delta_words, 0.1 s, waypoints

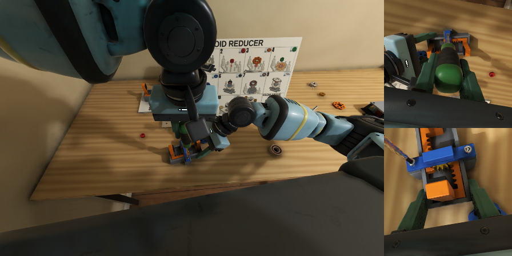R 18 443 214, -59 79 -18, -29 0 96, 56. L -14 261 166, -1 100 -1, -100 -1 0, 29. Base. Camera 466, 0 82 57, 100 0 0

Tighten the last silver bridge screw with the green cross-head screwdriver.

R up 1 away 1 tipaway 0 close 10 L left 1 down 4 away 1 cw 27 close 29 B500500500
